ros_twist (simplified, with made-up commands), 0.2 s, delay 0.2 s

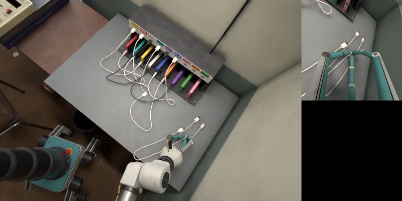R 341 -641 21, 64 -34 -69, -33 -93 15, 8, tips 0 -11 200, 9 6 199, -9 5 199. Base. Camera 180 -464 841, 32 3 -95, 33 -94 8

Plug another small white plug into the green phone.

twist: {linear: {x: 0.000, y: 0.000, z: 0.000}, angular: {x: 0.00, y: 0.00, z: 0.00}}
gripper: {position: 0.009}
thumb: {thumb_x: 0.000, thumb_y: 0.000, thumb_z: 0.000}
index: {index_x: 0.000, index_y: 0.000, index_z: 0.000}
middle: {middle_x: 0.000, middle_y: 0.000, middle_z: 0.000}
cmd_vel: {linear: {x: 0.000, y: 0.000}, angular: {z: 0.00}}
